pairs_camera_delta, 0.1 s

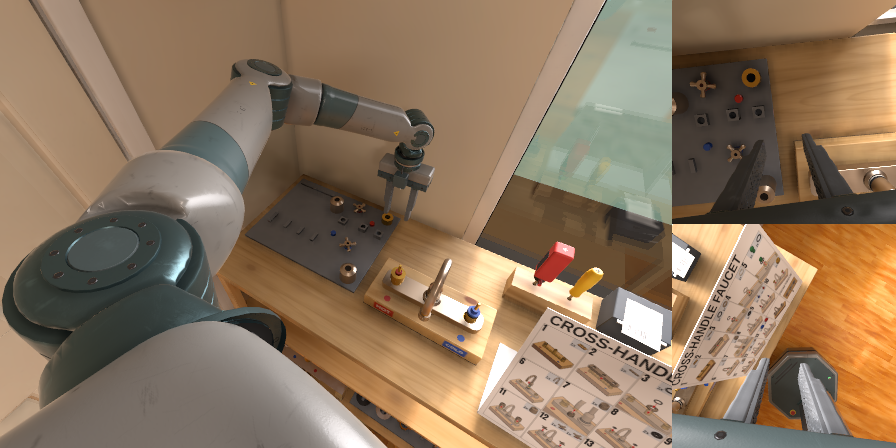R 487 274 300, 1 66 75, -21 73 -65, 40. L 173 -35 882, 0 67 74, 87 36 -33, 49. Base. Head 47 48. Camera 814, 0 -67 -75

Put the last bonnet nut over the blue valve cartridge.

R: position x=+0 y=+0 z=+0 | L: position x=+2 y=-57 z=+44 rotation rx=+0.4 ry=-4.7 rz=-5.2 | base forward=+0 left=+0 turn_left=+0.0
